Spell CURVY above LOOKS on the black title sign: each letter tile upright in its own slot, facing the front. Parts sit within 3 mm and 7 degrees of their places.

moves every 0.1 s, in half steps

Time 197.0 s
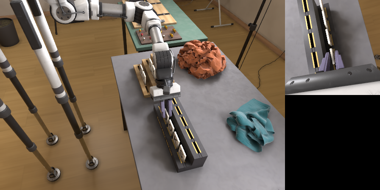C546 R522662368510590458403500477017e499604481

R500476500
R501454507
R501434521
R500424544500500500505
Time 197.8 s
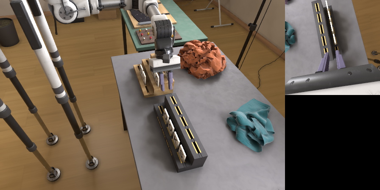C546 R522641386510590458403500477022e494594498

R499470608
R499478608
R500480609e445504579
R500482609501500501500e439506578
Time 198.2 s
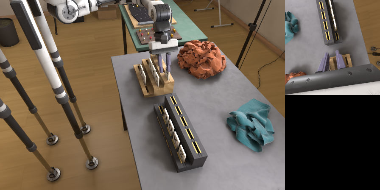C546 R522635411510590458403500477022e484593517

R500482609e436506573
R500482609
R499486610
R500490609
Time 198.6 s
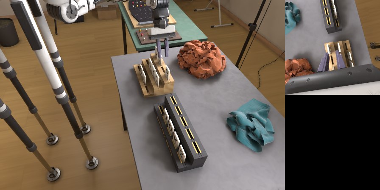C546 R522632433510590458403500477022e470594531

R500498609
R499512599
R500528582
R499538552
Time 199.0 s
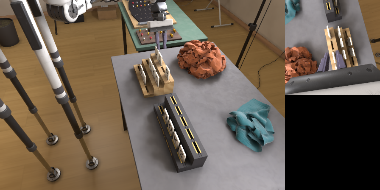C546 R522635452510590458403500477022e456597541

R500538524
R500526506
R500514500
hold
